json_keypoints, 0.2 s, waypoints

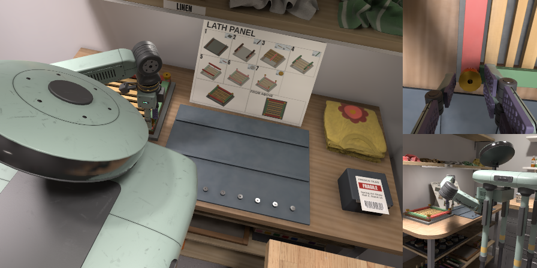R 529 55 881, 0 1 -100, 98 20 0, 38. Base. Camera -114 -239 1682, 62 12 -77, 28 -96 8
{"arm": {"points": [529.4, 54.4, 1001.3, 501.1, 49.5, 881.2, 557.5, 61.0, 881.3]}, "base": [0.0, 0.0, 0.000]}

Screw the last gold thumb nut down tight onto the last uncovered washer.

{"arm": {"points": [529.3, 54.1, 1001.3, 510.8, 51.2, 881.3, 547.7, 58.5, 881.3]}, "base": [-0.3, 0.3, 0.000]}
